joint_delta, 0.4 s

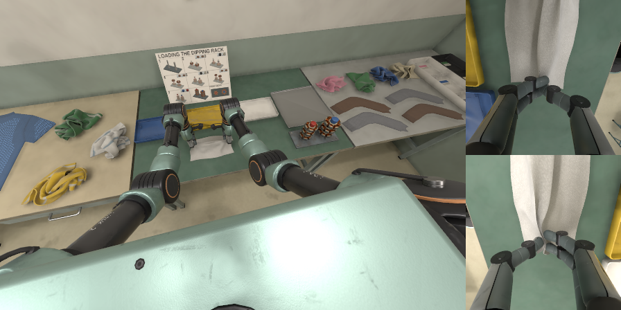R joints 36 -13 52 -7 -88 8, 592 -98 68, 0 7 -100, 100 -1 0, 0, tips 0 -8 142, 12 8 144, -12 10 145. L joints 39 -15 50 -7 -89 9, 600 84 81, 0 -7 -100, -100 0 0, 0, tips 0 0 142, 12 1 142, -12 -7 147. Torso joints 825. Base. Camera 119 -15 769, 47 -11 -88, -23 -97 0

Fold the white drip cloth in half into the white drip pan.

R517498506503454500500t500508497i500494498m500492497 L508500512506459501500t500493498i500503500m500513495
